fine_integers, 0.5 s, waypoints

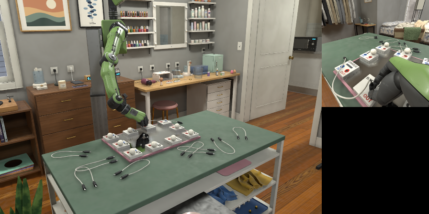R 136 -640 884, 37 39 -84, 73 -68 1, 0, tips 18 37 124, 18 58 125, 6 45 63, -10 43 56. Base. Camera -98 -2019 1415, 23 93 -29, 97 -24 -2
13620,-63959,88439,-25867,-11297,-7647,0,1787,3714,12373,1828,5755,12534,625,4453,6309,-1018,4336,5613,0,0,0

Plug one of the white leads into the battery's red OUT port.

13566,-63762,87807,-25927,-11141,-7508,0,1747,5201,11811,1909,4174,11907,621,4450,6343,-1016,4339,5605,-2,0,1
